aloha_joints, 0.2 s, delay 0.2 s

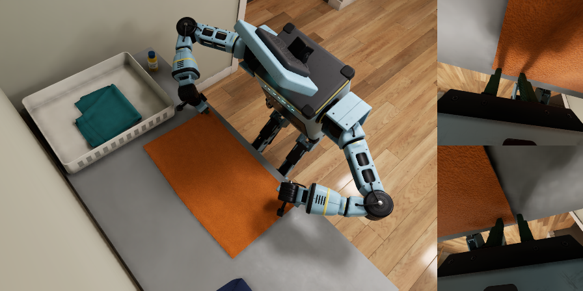R joints 120 68 -112 124 103 -86 58, 305 -309 26, -46 4 -89, -8 -100 -1, 29. L joints 100 67 -90 124 -80 93 -116, 303 294 26, -46 -5 -88, 11 -99 0, 36. Torso joints 386. Base. Camera 996 491 1367, -38 -37 -84, -76 64 6
[1.753, 1.168, -1.571, 2.171, -1.403, 1.622, -2.032, 0.32, 2.087, 1.179, -1.955, 2.160, 1.796, -1.501, 1.011, 0.26, 0.386, 0.000, 0.000, 0.000]

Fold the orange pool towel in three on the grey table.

[1.784, 1.199, -1.543, 2.167, -1.366, 1.666, -2.063, 0.39, 2.126, 1.214, -1.936, 2.156, 1.824, -1.555, 0.985, 0.39, 0.390, 0.000, 0.000, 0.000]
